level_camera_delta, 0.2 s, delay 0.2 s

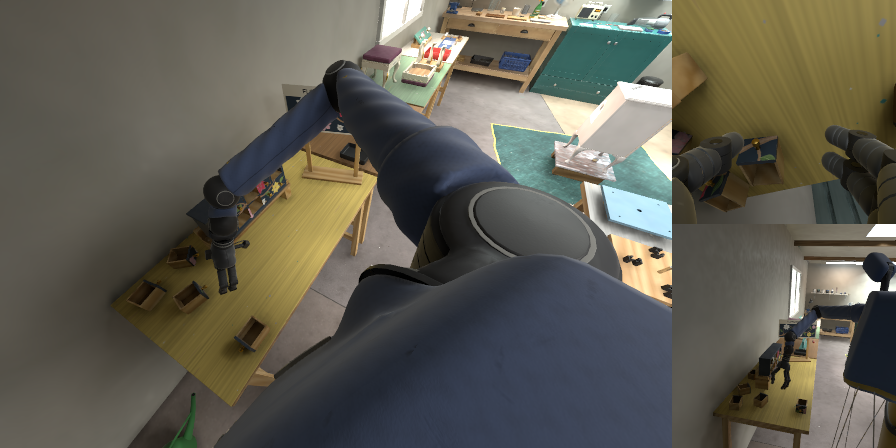R -407 753 331, -33 92 -21, 55 0 -83, 83, tips 0 -54 177, 15 52 178, -15 52 178. Base. Camera 865, 0 80 60, 100 0 0

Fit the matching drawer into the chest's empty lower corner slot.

R404496471499477501501t500500500i500500500m500500500 B500500500
